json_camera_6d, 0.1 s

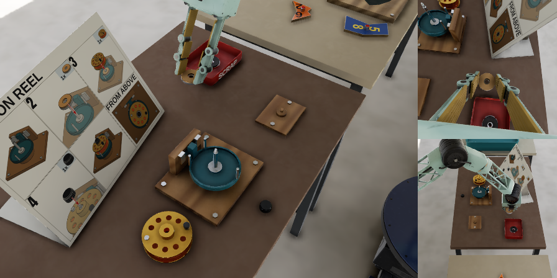R -48 -182 1042, -28 84 46, -80 -47 37, 48. Camera 760, 1 -65 -76
{"arm": {"position": [-0.048, -0.182, 1.042], "rotation": [-0.526, 0.263, -0.808, -0.803, -0.467, 0.371], "gripper": 0.048}}

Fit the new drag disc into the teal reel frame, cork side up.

{"arm": {"position": [-0.039, -0.167, 0.992], "rotation": [-0.512, 0.276, -0.814, -0.818, -0.446, 0.363], "gripper": 0.039}}
